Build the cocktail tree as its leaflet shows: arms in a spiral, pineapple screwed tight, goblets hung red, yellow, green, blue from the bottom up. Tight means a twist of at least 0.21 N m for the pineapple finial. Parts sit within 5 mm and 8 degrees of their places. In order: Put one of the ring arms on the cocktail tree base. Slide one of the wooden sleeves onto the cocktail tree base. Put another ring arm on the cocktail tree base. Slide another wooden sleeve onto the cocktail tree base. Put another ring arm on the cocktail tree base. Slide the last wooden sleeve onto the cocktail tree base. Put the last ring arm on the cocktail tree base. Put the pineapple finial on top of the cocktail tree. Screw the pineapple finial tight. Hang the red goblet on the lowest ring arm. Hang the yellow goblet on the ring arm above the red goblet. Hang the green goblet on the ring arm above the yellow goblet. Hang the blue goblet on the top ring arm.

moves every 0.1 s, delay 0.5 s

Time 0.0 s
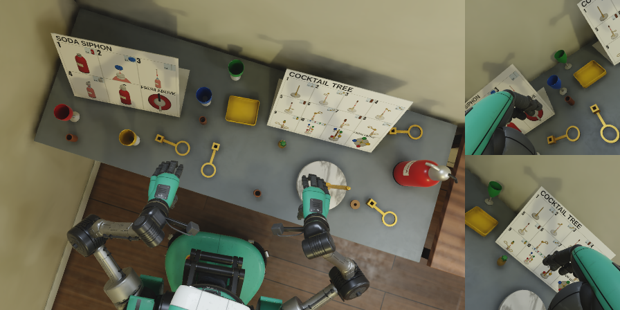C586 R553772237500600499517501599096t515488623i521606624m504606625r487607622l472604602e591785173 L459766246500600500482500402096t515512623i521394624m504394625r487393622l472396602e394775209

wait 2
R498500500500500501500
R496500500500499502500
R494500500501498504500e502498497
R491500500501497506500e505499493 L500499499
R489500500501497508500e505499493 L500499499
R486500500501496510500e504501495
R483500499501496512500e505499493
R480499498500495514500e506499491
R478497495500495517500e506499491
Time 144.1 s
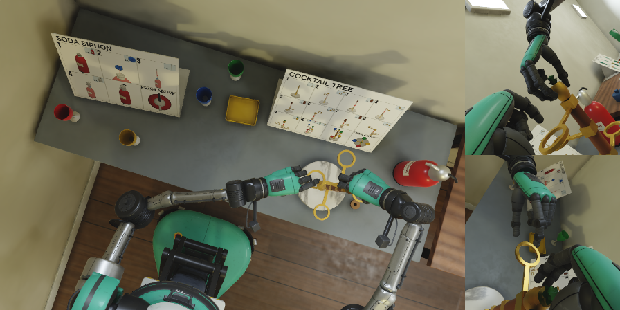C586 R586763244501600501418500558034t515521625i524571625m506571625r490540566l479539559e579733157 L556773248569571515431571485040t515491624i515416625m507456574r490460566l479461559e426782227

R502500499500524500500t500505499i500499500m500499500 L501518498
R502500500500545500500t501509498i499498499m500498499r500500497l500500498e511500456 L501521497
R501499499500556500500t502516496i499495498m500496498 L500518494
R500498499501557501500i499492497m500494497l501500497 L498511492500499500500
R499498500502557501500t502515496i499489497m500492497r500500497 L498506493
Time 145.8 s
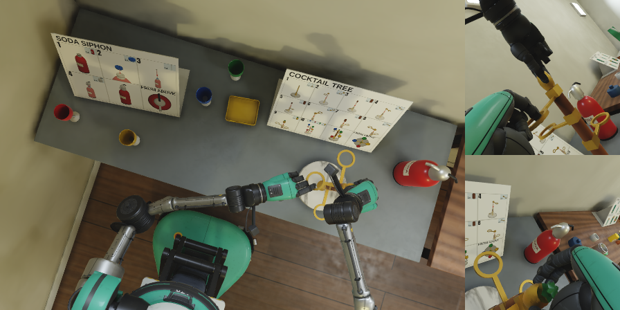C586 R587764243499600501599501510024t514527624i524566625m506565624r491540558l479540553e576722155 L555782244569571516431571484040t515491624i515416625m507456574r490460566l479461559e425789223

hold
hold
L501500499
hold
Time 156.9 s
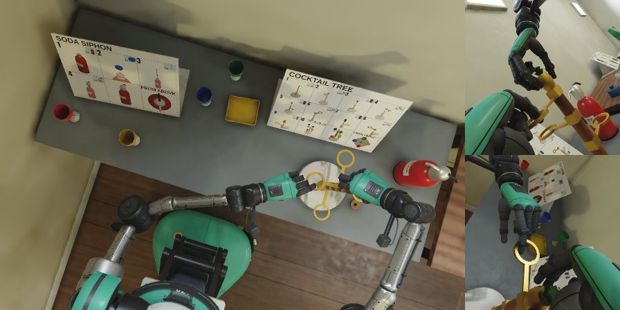C586 R587764244499600500419500558026t515525625i524566626m506567626r490540566l478539559e579733157 L555782244569571515431571484040t515491624i515416625m507456574r490460566l479461559e425789223

Ri497481493m500482492r500500497
Rt504535485r500500497l501500497
hold
Rr500500497l500500498
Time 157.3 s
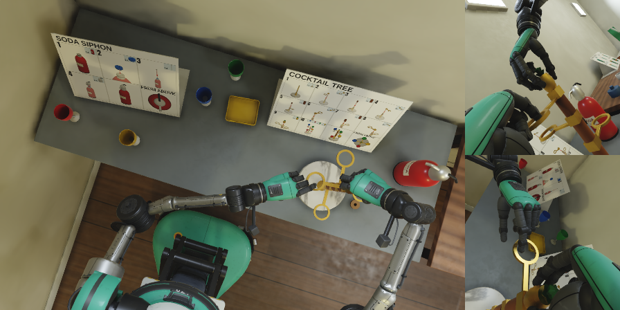C586 R587764243499600500419500559023t516528625i524565625m506567625r490541564l479539558e579733156 L555781244569571515431571484040t515491624i515416625m507456574r490460566l479461559e426789223

Rl500500498
hold
R499498500r500501498l500501498 L500499499
hold
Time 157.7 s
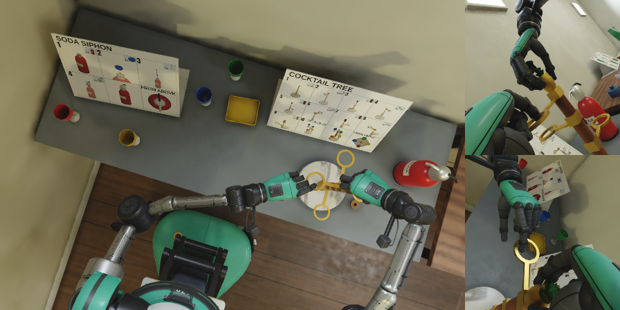C586 R587764243499600500419499559022t516528624i523565625m507566625r490540561l480539555e579733156 L556781244569571515431571484040t515491624i515416625m507456574r490460566l479461559e426789223

hold
Rr499501498l500501499
hold
R499498500500503500500
R500498500500520500500
R500498499500540500500t503536485r500502499l500501499
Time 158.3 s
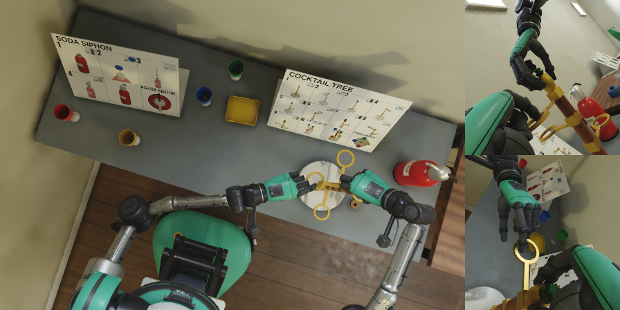C586 R587764243499600500419500559022t516528624i523565625m507566625r490541557l479540552e579733156 L556781244569571515431571484040t515491624i515416625m507456574r490460566l479461559e426789223

R500498499501551500500e510501453
R500498499501554500500
R500498499500554500500
R500498500500554500500
R500498499500555500500
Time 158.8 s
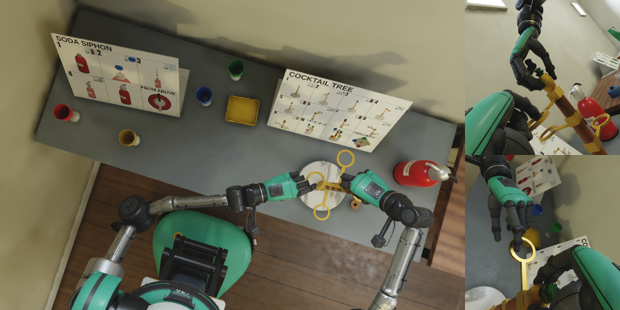C586 R587764243500600499438500579022t516528624i523565625m507567625r490542556l478541551e582734148 L556781244569571515431571484040t515491624i515416625m507456574r490460566l479461559e426789223

R500498499501555500500
R500498499500555500500e494482518
R500498499500555500500
R500499499499555500500
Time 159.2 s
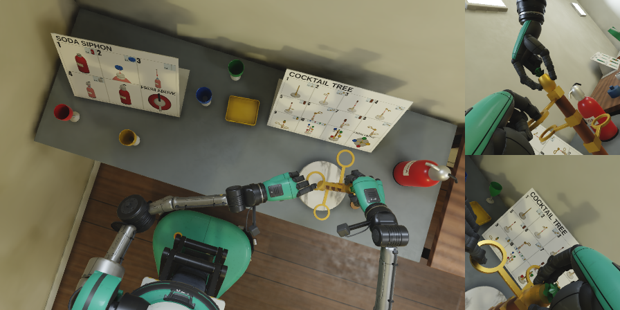C586 R587764243500600499510501600022t515528624i523565625m507567625r490543555l478542550e583734137 L556781244569571515431571484040t515491624i515416625m507456574r490460566l479461559e426789223

R500499498499554500500e483477541
R499499498499554500500
R499498498499552500500
R499498498499535500500
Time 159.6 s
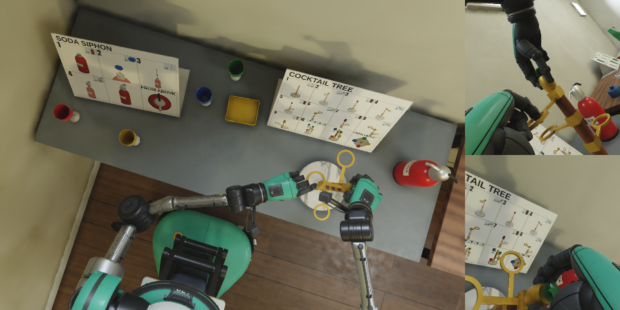C586 R587764244499600500577500564022t515529624i523565625m507567625r490543555l478542550e581728143 L556781244569571515431571484040t515491624i515416625m507456574r490460566l479461559e426789223

R499498497499515500500 L499499498
hold
hold
R499499498500500500500
